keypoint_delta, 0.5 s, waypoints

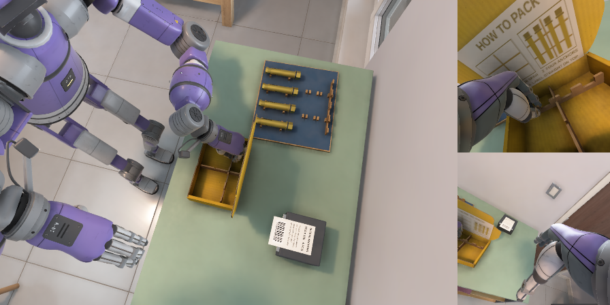R -221 536 35, 0 100 0, 92 0 -40, 96, tips 15 -12 123, 21 106 124, 4 106 125, -13 107 122. L -11 874 280, 8 100 -3, -98 8 17, 0, tips 15 -39 124, 24 -52 125, 6 -54 125, -10 -43 56. Base. Camera 912, -3 95 32, 100 3 0

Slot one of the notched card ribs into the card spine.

R500500500 L499510499t502483494i497510496m500506497r500500500
